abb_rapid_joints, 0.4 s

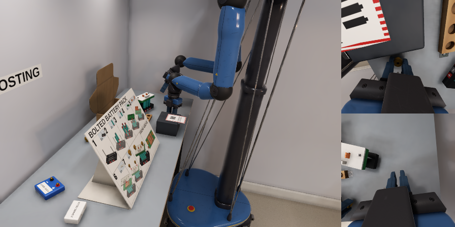R joints -3 -21 114 0 -68 0, 395 -200 93, 42 2 -91, 5 -100 0, 13. L joints -41 -12 98 0 -87 108, 288 31 27, 0 0 -100, 91 -40 0, 24. Torso joints 804. Base. Camera 119 1269 652, 13 -89 -44, -98 -19 10
T_ROB_R: MoveAbsJ [-2.8,-21.4,114.3,0.0,-67.8,-0.2], vmax, fine, tool0;
T_ROB_R: g_MoveTo 12.7;
T_ROB_L: MoveAbsJ [-41.5,-11.5,98.4,0.1,-87.0,107.6], vmax, fine, tool0;
T_ROB_L: g_MoveTo 24.2;
Set_torso [803.6];
Set_base [0.0,0.0,0.0];

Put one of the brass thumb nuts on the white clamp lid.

T_ROB_R: MoveAbsJ [-2.7,-21.4,114.2,0.0,-67.8,-0.2], vmax, fine, tool0;
T_ROB_L: MoveAbsJ [-39.2,-11.0,105.6,0.2,-92.1,112.1], vmax, fine, tool0;
T_ROB_L: g_MoveTo 19.2;
